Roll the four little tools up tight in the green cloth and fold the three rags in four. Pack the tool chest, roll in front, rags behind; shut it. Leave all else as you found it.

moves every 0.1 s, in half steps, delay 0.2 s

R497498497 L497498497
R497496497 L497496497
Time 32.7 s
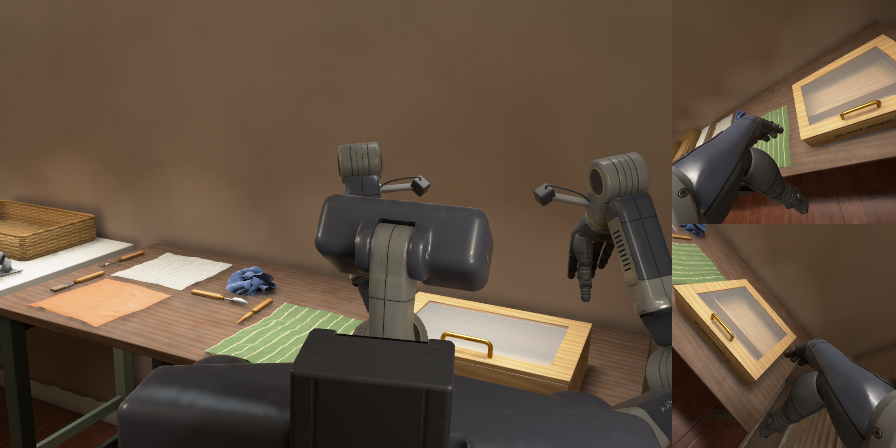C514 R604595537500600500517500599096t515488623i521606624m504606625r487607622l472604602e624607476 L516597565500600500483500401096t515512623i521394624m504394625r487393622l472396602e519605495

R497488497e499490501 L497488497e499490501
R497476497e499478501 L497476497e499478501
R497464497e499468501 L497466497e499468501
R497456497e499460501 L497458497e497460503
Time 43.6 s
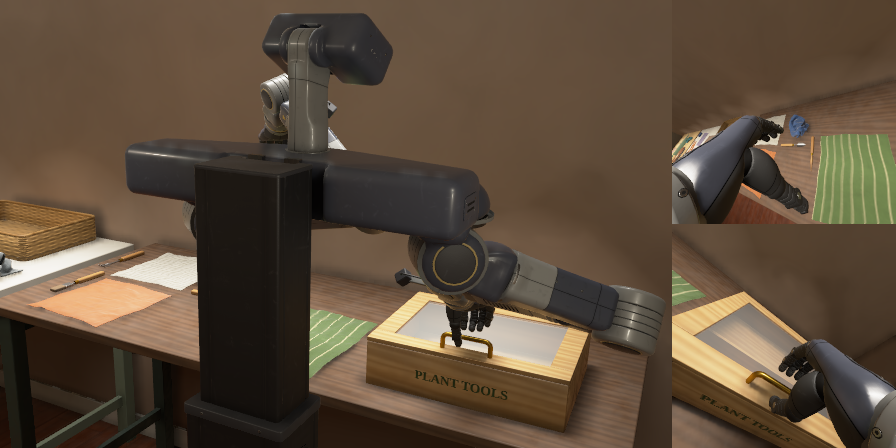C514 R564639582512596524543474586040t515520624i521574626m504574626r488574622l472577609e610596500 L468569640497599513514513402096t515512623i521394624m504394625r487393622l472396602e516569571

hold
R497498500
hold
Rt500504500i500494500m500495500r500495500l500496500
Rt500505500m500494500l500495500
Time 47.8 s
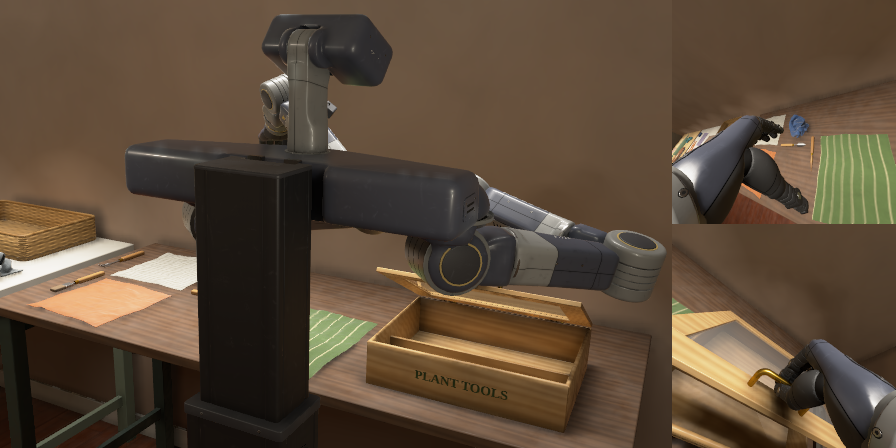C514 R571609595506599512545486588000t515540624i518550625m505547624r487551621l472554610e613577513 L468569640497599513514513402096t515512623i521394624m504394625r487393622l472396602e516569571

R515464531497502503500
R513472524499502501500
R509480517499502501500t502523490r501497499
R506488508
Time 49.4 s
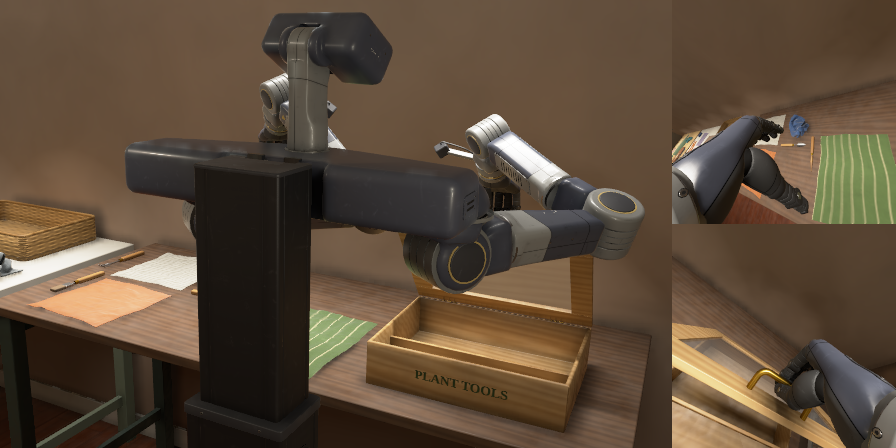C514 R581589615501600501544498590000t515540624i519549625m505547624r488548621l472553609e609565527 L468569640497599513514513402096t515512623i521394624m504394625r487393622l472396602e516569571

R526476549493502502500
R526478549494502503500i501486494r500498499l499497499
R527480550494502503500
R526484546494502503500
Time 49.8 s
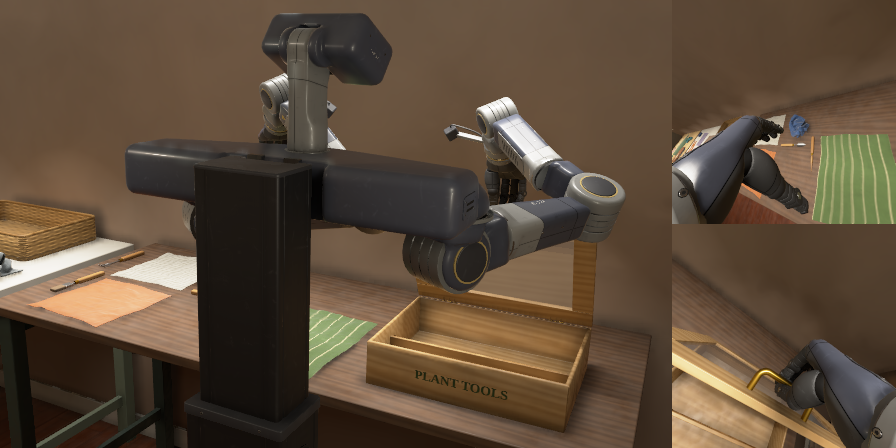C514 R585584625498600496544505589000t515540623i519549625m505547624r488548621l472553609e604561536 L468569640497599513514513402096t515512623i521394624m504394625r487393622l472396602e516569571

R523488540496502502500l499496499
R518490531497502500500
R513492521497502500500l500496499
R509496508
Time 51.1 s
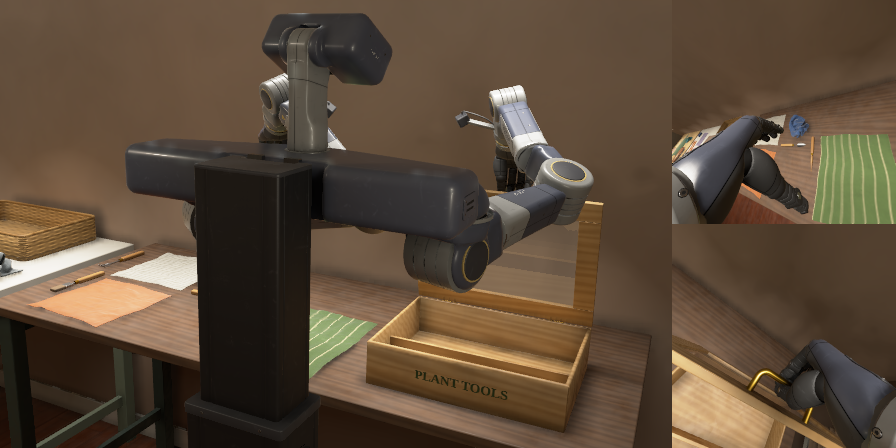C514 R592580638495599490544511589000t514539624i518549625m505547624r488547621l471552610e595557548 L468569641498599513514513402096t515512623i521394624m504394625r487393622l472396602e517569572

R492498476 B510500500
R491498475 B511500500
R491498475r500500501 B512500500
R488498472 B514500500
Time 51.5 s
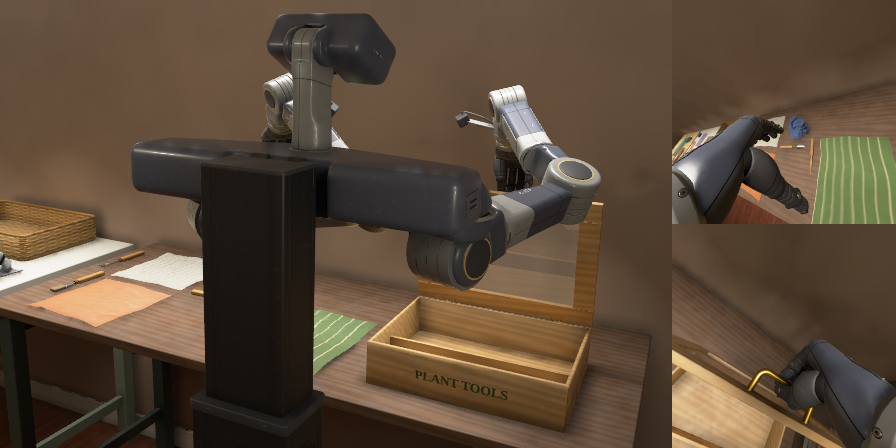C514 R592580638495599490544511589000t514539624i518549625m505547624r488547621l471552610e599557549 L470569644498599513514513402096t515512623i521394624m504394625r487393622l472396602e518569575

R488498469 B515500499
R488498469r500497499l499495499 B515500499
R486498468 B516500500
R486498465e512498481 B516500500
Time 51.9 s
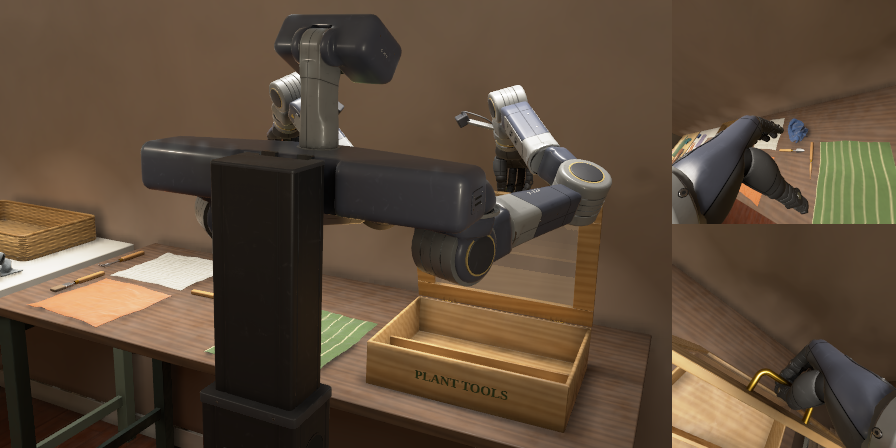C514 R592580638495599490544511589000t514539624i518549625m505547624r488547622l471552610e604558550 L472569649498599513514513402096t515512623i521394624m504394625r487393622l472396602e521569580

R488498466t501523490e511496483 B516500500
R486498468l500495498e509500484 B516500500
R486498468e509502484 B516499500
R488498469 B515499500
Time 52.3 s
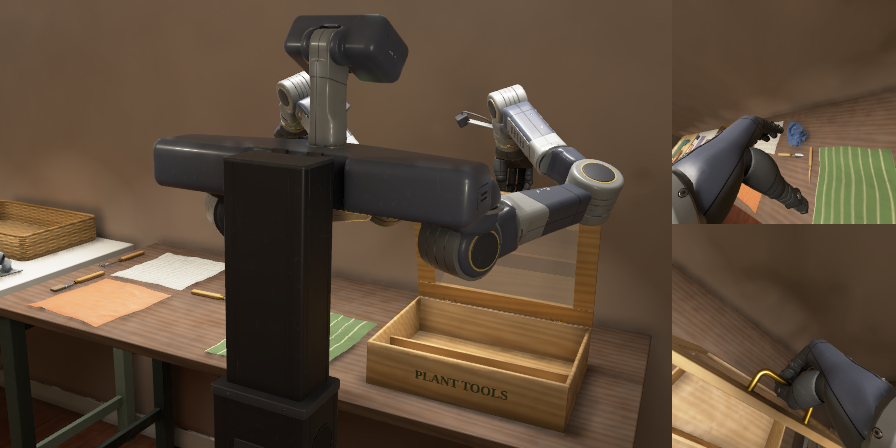C514 R592580638495599490544511589000t514539624i518549625m505547624r487546621l471552610e610558552 L475569655498599513513513402096t515512623i521394624m504394625r487393622l472396602e524569586

R488498469l500494498 B514500500
R489498471 B513500499
R489498473500502500500 B512500499
R492498476 B510500500
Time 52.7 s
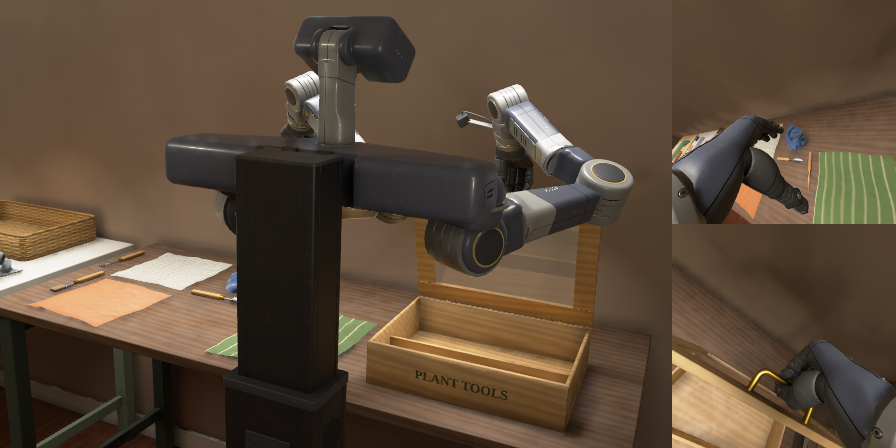C514 R592580638495599490544511589000t514539624i518549625m505547624r487546621l471552610e615558555 L479569661497599513514513402096t515512623i521394624m504394625r487393622l472396602e527569592

R495498479 B509500500
R495498482r501499499 B507500500
R497498486 B505500500
R497498489 B503500500
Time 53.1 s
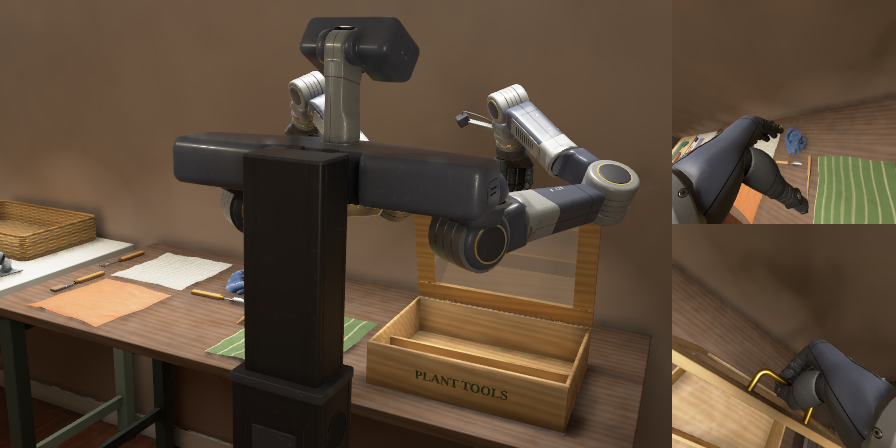C514 R592580638495599490544511589000t514539624i518549625m505547624r487546621l471552610e618559557 L481569665498599513513513402096t515512623i521394624m504394625r487393622l472396602e529569596

hold
Rr500499500l501494498
R501498496
hold
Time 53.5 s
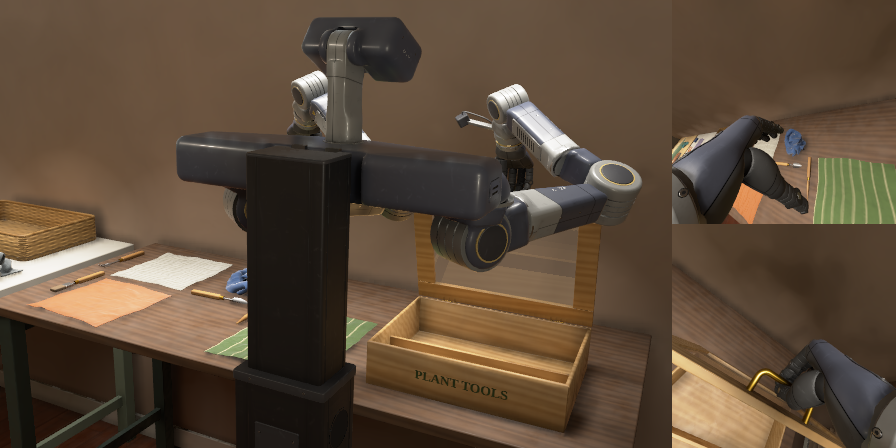C514 R592580638495599490544511589000t514539624i518549625m505547624r488546621l471552610e620559558 L482569667498599513513513402096t515512623i521394624m504394625r487393622l472396602e530569597

hold
R506498508500502500500
R513498518497502500500
R518496528496504502500
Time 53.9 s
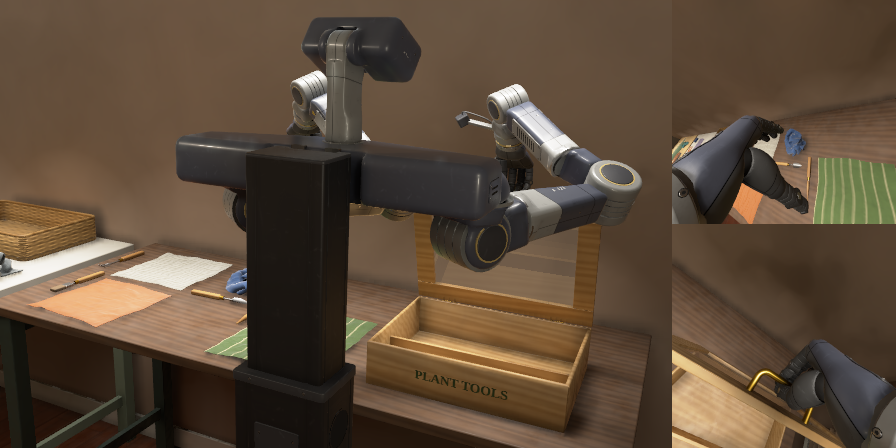C514 R592580638495599490544511589000t514539624i518549625m505547624r488546621l471552610e620559557 L482569667498599513513513402096t515512623i521394624m504394625r487393622l472396602e530569597

R522496537496504502500
R526498546494502503500i501488495
R527500550493502502500
R529502551493504502500r500498499l499495498
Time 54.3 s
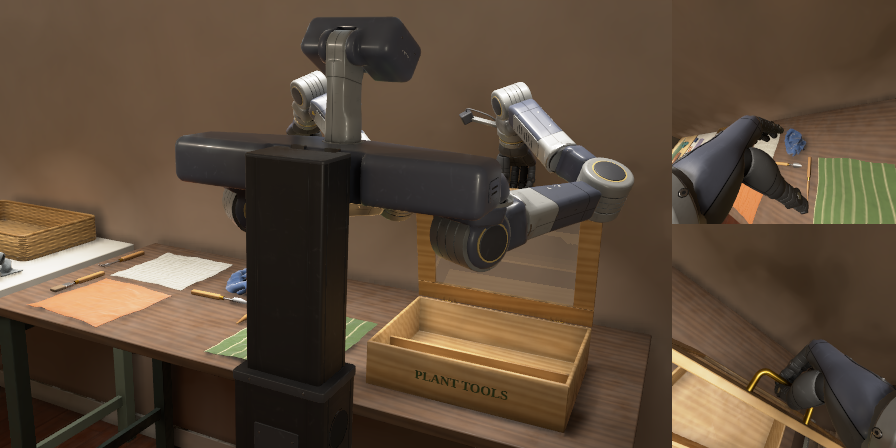C514 R595579644493599487543514589000t514539624i518549625m505547623r488546621l471551610e617558562 L482569667498599513513513402096t515512623i521394624m504394625r487393622l472396602e530569597

R529504551496504502500i502487494e465486544
R527506547496502502500i502486494r500499499e464486538
R523506540494502503500i501488495
R518504531496504502500i500491496
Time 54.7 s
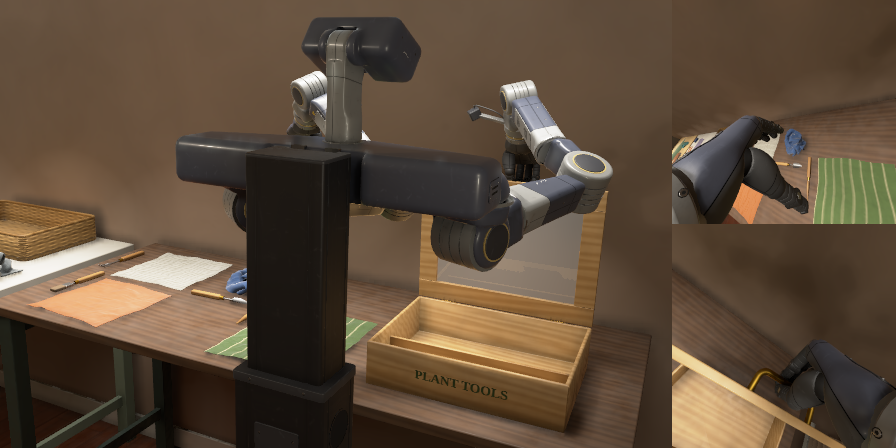C514 R601580656491598482543520588000t514539624i519549625m505547624r488545621l471551610e610556571 L482569667497599513513513402096t515512623i521394624m504394625r487393622l472396602e530569597

R513504521497504500500i500489495
R510502512497502500500i499492497
R507500507t501522491l499494498
R504500501499502499500i500489496
